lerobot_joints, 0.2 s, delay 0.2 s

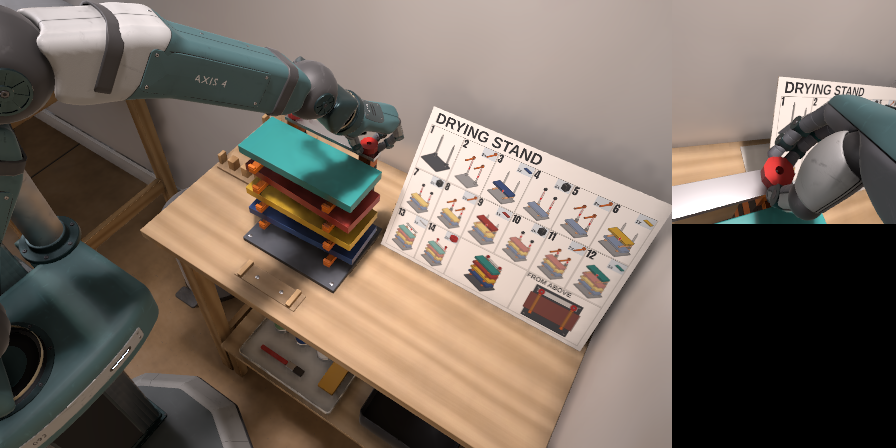R joints -70 27 97 15 29, 251 608 258, -23 22 -95, 68 74 0, 21, tips 7 30 123, 24 64 126, 6 67 125. Torso joints 608. Base. Camera 568 31 874, -34 51 -79, 83 56 1
{"j1.pos": -70.0, "j2.pos": 26.5, "j3.pos": 97.5, "j4.pos": 15.1, "j5.pos": 28.7, "grip.pos": 22, "thumb_x.pos": 7.1, "thumb_y.pos": 29.7, "thumb_z.pos": 122.7, "index_x.pos": 24.3, "index_y.pos": 64.3, "index_z.pos": 125.5, "middle_x.pos": 5.9, "middle_y.pos": 67.1, "middle_z.pos": 125.0, "t1.pos": 608.0, "forward.pos": 0.0, "left.pos": 0.0, "turn_left.pos": 0.0}

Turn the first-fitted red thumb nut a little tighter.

{"j1.pos": -69.5, "j2.pos": 25.4, "j3.pos": 100.9, "j4.pos": 10.2, "j5.pos": 37.5, "grip.pos": 7, "thumb_x.pos": 23.7, "thumb_y.pos": 48.7, "thumb_z.pos": 116.8, "index_x.pos": 21.4, "index_y.pos": 52.1, "index_z.pos": 121.5, "middle_x.pos": 5.2, "middle_y.pos": 55.1, "middle_z.pos": 120.8, "t1.pos": 607.9, "forward.pos": 0.1, "left.pos": 0.0, "turn_left.pos": 0.0}
